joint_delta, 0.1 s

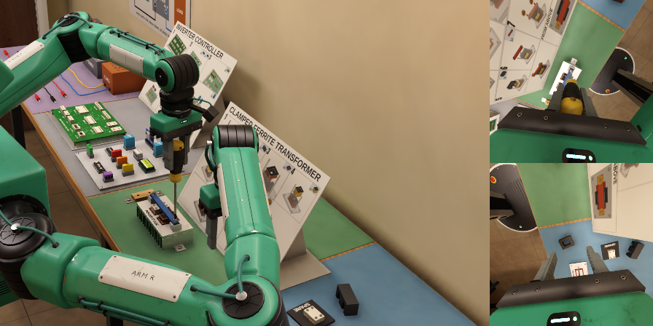R joints 107 68 -86 125 -73 102 -22, 437 -313 181, 0 1 -100, 99 -16 -1, 60. L joints 113 11 -89 96 113 -92 3, 480 -67 224, -1 -1 -100, -99 -12 1, 31. Torso joints 498. Camera -213 -1099 922, 57 66 -49, 77 -63 6

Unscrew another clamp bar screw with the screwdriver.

R499501499501499499500500 L471496532502472471206469 T501
